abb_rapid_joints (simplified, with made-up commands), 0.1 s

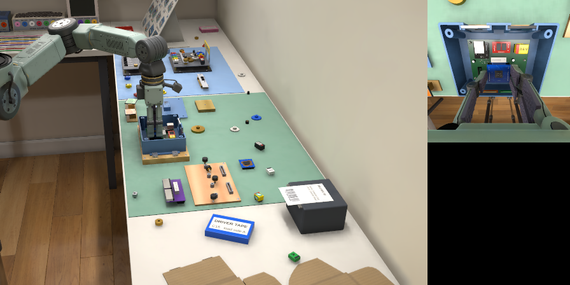R joints -64 100 81 115 77 94 -52, 659 40 845, 0 0 -100, 0 -100 0, 44. Torso joints 569. Base. Camera 542 -1400 1578, 18 86 -48, 98 -19 2
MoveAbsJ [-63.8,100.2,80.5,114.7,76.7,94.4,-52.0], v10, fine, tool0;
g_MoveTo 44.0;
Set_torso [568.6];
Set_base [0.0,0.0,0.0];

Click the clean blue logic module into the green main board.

MoveAbsJ [-63.8,99.8,81.2,115.0,77.2,94.0,-52.1], v50, fine, tool0;
g_MoveTo 32.7;
Set_base [0.0,-0.1,0.0];
